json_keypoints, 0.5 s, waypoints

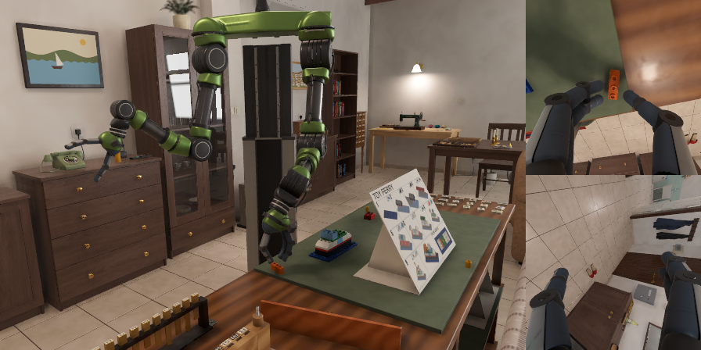R 467 -593 1135, 61 -60 -52, 36 -38 85, 126, tips 0 -75 146, 12 74 147, -12 74 147. L 596 100 859, 0 0 -100, 64 -77 0, 27, tips 0 23 145, 12 -21 147, -12 -21 147. Base. Camera 1692 222 1350, -97 -14 -20, -14 99 -3
{"right": {"points": [394.1, -521.4, 1198.4, 440.5, -565.3, 1073.3, 493.8, -620.4, 1197.7], "thumb": [0.0, -74.9, 145.6], "index": [11.5, 73.7, 146.7], "middle": [-11.5, 73.7, 146.7]}, "left": {"points": [595.9, 99.6, 979.5, 610.8, 82.1, 859.4, 580.8, 117.9, 859.6], "thumb": [0.0, 22.7, 145.2], "index": [11.5, -21.2, 146.7], "middle": [-11.5, -21.3, 146.8]}, "base": [0.0, 0.0, 0.000]}

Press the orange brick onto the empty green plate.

{"right": {"points": [393.9, -521.2, 1198.5, 440.3, -565.2, 1073.4, 493.6, -620.2, 1197.8], "index": [11.5, 73.6, 146.8], "middle": [-11.5, 73.6, 146.8]}, "left": {"points": [597.7, 101.5, 967.2, 613.2, 82.7, 847.4, 582.4, 118.7, 847.1], "thumb": [0.0, 23.0, 145.9], "index": [11.5, -21.5, 146.8], "middle": [-11.5, -21.6, 146.9]}, "base": [-0.1, -0.1, 0.000]}
